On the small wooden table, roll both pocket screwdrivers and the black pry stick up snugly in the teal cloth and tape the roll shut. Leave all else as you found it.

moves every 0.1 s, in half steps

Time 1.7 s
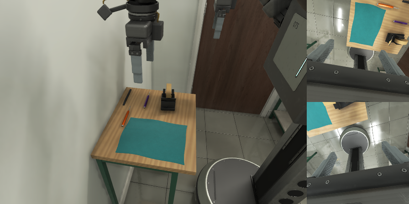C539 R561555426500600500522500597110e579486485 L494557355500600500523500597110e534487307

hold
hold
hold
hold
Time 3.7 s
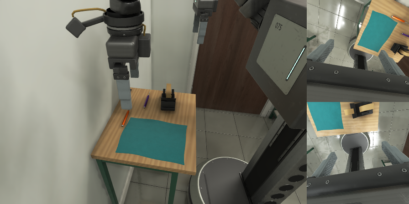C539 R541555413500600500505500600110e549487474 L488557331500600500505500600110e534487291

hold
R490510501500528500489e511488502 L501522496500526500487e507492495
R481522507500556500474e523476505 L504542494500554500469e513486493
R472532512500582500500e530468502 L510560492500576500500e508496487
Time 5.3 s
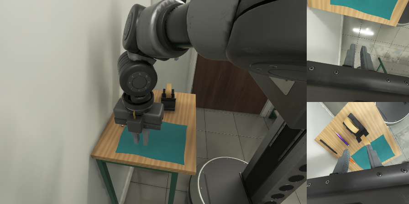C539 R518581421501600501575500434041e544493474 L492597326500600500598500479014e527504281

R465540515501600502500e478536504
R465540515501602502500e478538504
R464538513501600502500e478538504
R464538513501600502500e480536503
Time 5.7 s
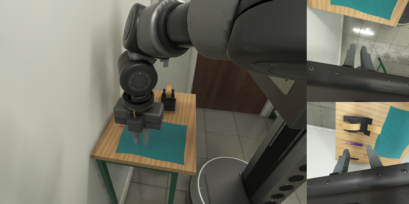C539 R512588424500600500523500403041e539500475 L492597326500600500598500479014e527503281

R466538512500600500500
R466538512500602500500
R466538512501600502500
R465540515501600502500e486526496
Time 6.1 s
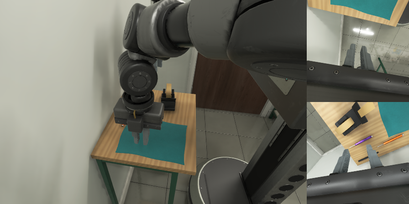C539 R505595426501600500455501411041e535508475 L492597326500600500598500479014e527503281

R465540515501600502500e488518491
R464540513501600502500e487526494
R466546512501600502500e482542498
R466560512500600500500e478558499
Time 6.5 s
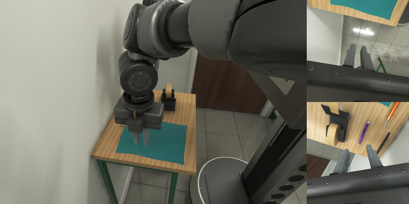C539 R497605429500600500405500468041e532514474 L492597326500600500598500479014e527503281

R469576513500592500500e478566497
R477592508500568500500e480572497
R487600505501540502500e483570495
R494592502
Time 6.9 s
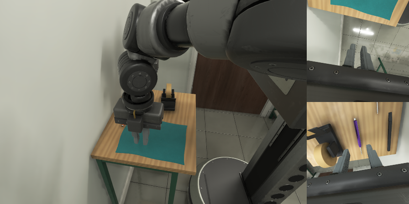C539 R492620431501600500401501515041e528528473 L492597326500600500598500479014e527503281

R498576501
R500542500e496536501
Re499518504
hold
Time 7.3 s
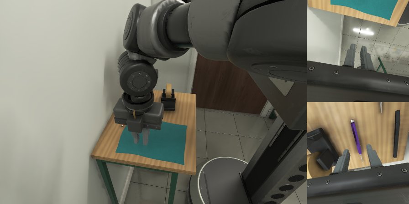C539 R492633431500600500402500518041e527536473 L492597326500600500598500479014e528504281

hold
hold
R499524498500500500493
R499544496500500500490
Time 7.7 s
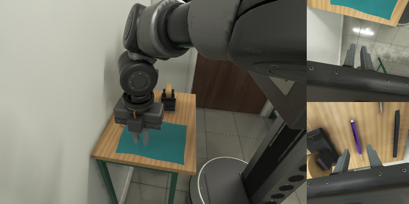C539 R492634431500600500402500518041e527537472 L492597326500600500598500479014e527504281

R499554496
R497546497
R499536498
R502528499
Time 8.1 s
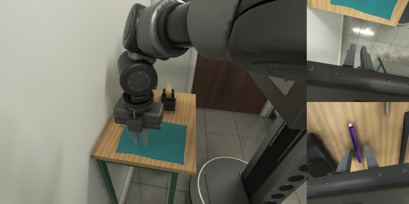C539 R491643430500600500402500518031e526544470 L492597326500600500598500479014e527504281

R502522499
R500522500
R500514500
R500514500
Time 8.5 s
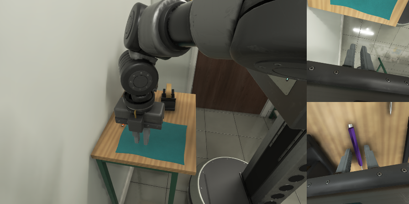C539 R491646430500600500402500518031e526546470 L492597326500600500598500479014e527503281

L496502501
hold
hold
R500506500
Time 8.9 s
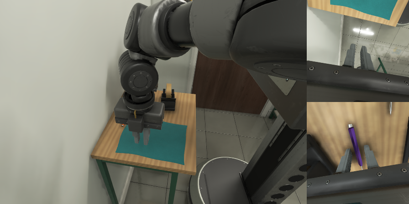C539 R491646430500600500402500518031e526546470 L492597326500600500598500479014e527504281

R500498500500500500469
hold
R500496500
hold
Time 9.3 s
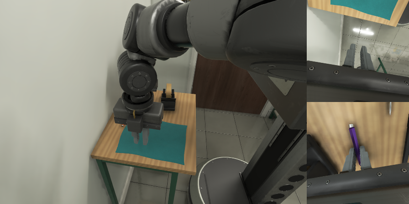C539 R491645430500600500402500518011e526545471 L492597326500600500598500479014e527504281

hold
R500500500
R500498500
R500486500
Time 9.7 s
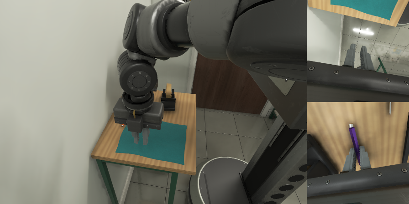C539 R491645430500600500402500518011e526545471 L492597326500600500598500479014e527504281

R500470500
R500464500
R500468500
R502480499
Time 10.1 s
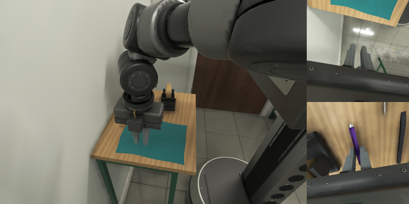C539 R491639430500600500402500518012e526541472 L492597326500600500598500479014e527504281

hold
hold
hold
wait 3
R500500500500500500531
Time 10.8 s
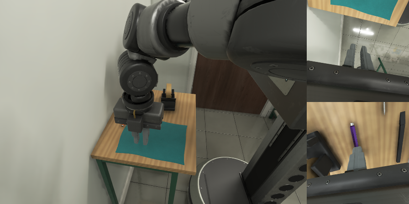C539 R492638430500600500402500518000e526541472 L492597326500600500598500479014e527504281

hold
hold
hold
hold
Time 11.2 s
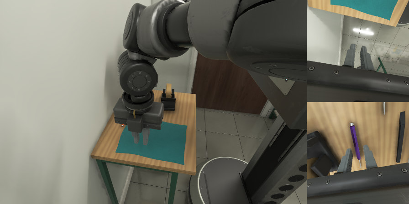C539 R491638430500600500402500518028e526541472 L492597326500600500598500479014e527504281

hold
R500502500
R505516502500504500500
R508530506500506500500
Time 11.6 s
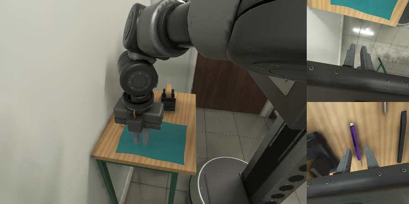C539 R492640430500600500402500520031e526542472 L492597326500600500598500479014e527504281

R508536506500506500500
R503530503
R500518500
hold
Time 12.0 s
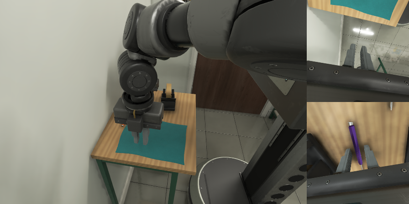C539 R493645431500600500402500522031e526546472 L492597326500600500598500479014e527504281

hold
R500500500500500500469
hold
hold
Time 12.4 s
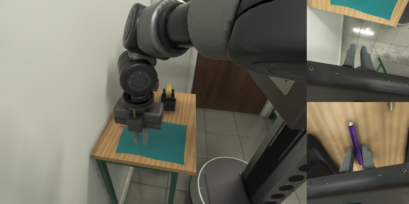C539 R493645431500600500402500522014e526546472 L492597326500600500598500479014e527504281

hold
hold
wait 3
R500484500
R500470500
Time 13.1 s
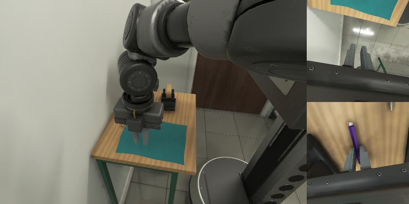C539 R493645431500600500402500522011e526546472 L492597326500600500598500479014e527504281

R500462500
R502468499
R500480500
hold
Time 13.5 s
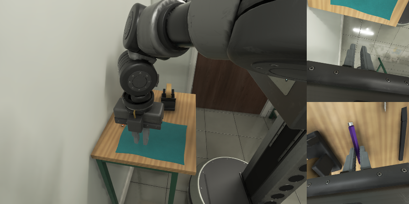C539 R493638431500600500402500522011e527542473 L492597326500600500598500479014e527504281

R500500500
hold
hold
R500482481
R498470458
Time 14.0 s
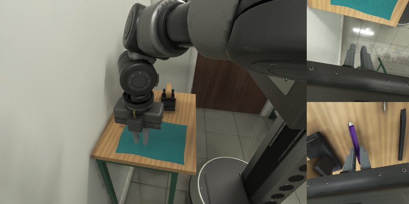C539 R492636429500600500402500522011e526541473 L492597327500600500598500479014e527504281

R493472420
R492488393e474496409
R491498374e473500389
R491500372
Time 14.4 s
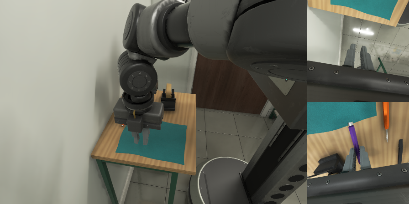C539 R491634408500600500402500522011e522540457 L492597326500600500598500479014e527504281

R497500372
R507502375
R524500377501498502500
R541502382
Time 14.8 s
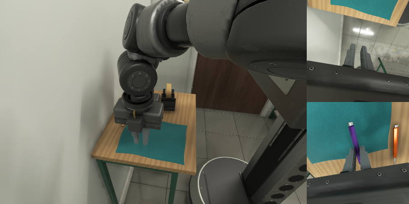C539 R493634383500600501402500521011e520542434 L492597326500600500598500479014e527503281

R554502390
R558510405498500501500e510510431
R541532437e507518449
R520550472e505532471
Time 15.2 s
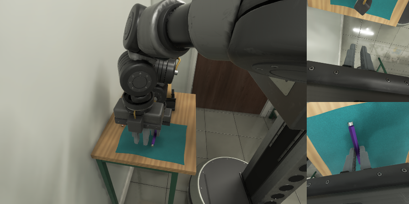C539 R503639366499600500402499521011e522545419 L492597326500600500598500479014e527504281

R504550494
R500538500500500500514
R499520503500498500508
R500506500
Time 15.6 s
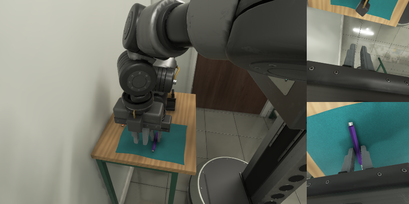C539 R503645366500600500402500520019e523550417 L492597326500600500598500479014e527504281

hold
hold
hold
R500472500
R496446506500500500504
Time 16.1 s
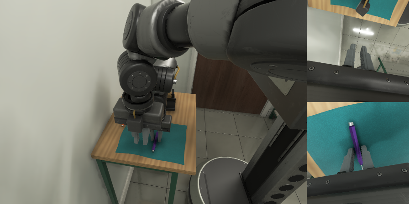C539 R503644366500600500402500520019e523549417 L492597326500600500598500479014e527504281

R474438528
R452456557500500500509
R431474580
R421488589500500500505
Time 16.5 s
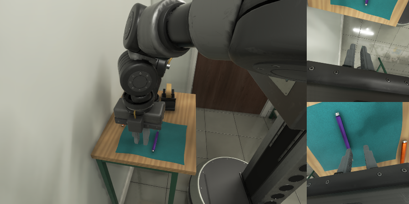C539 R495634375500600500402500520028e521543425 L492597326500600500598500479014e527504281

R418494593
R419496590500500500505
R419496590
R424496586500498500500
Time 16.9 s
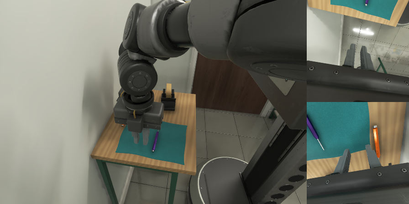C539 R478633393500600500402500520038e521542432 L492597326500600500598500479014e527504281

R437496573
R453498553
R474498528
R491498510501500502503
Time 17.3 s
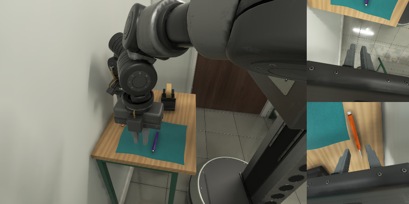C539 R468633405500600499402501519038e521543432 L492597326500600500598500479014e527504281

hold
hold
hold
hold
hold
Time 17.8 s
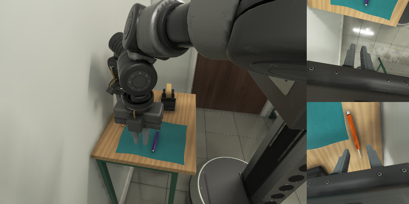C539 R468633405500600500402500519041e521543432 L492597326500600500598500479014e527504281

R504522499500498500490
R508542497500496500486
R508552497
R504544499
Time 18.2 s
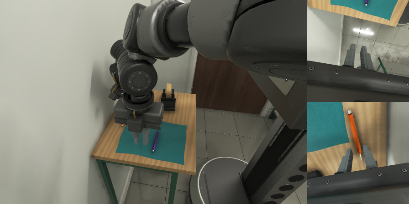C539 R469640404500600500402500517027e521548432 L492597326500600500598500479014e527504281

R502538499
R502530499
R500518500
hold
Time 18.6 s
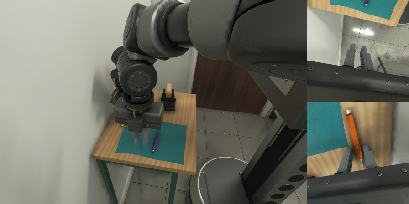C539 R469645404500600500402500517027e521552430 L492597326500600500598500479014e527504281

hold
R501498502500500500473
hold
hold
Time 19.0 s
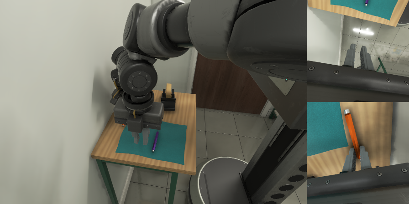C539 R469645405500600500402500517011e521552430 L492597326500600500598500479014e527504281

hold
R500498500e497490499
R500484500
R500470500
